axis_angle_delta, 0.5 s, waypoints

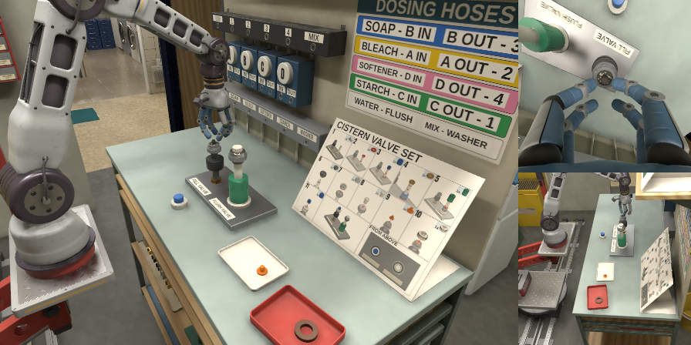R 793 104 187, 0 0 -100, -47 88 0, 20, tips 19 -18 146, 18 18 147, -18 18 146, -18 -18 147. Camera 350 -830 621, 47 73 -49, 84 -54 0

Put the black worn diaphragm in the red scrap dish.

position: 0.0 0.0 -1.3; gripper: 2.0; thumb: 0.0 -0.1 0.1; index: 0.0 0.0 0.0; middle: 0.0 0.0 0.0; ring: 0.0 0.0 0.0
